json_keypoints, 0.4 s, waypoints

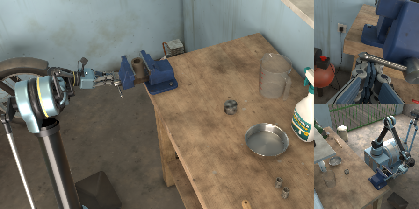R 552 634 22, 95 -2 -31, -2 -100 0, 0. Camera 409 -665 1120, 17 69 -71, 94 -32 -9
{"arm": {"points": [437.8, 636.4, 59.9, 551.8, 644.5, 22.1, 551.5, 624.5, 22.2]}}

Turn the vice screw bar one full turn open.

{"arm": {"points": [438.6, 603.1, 143.0, 551.4, 613.1, 102.1, 551.5, 593.1, 102.2]}}
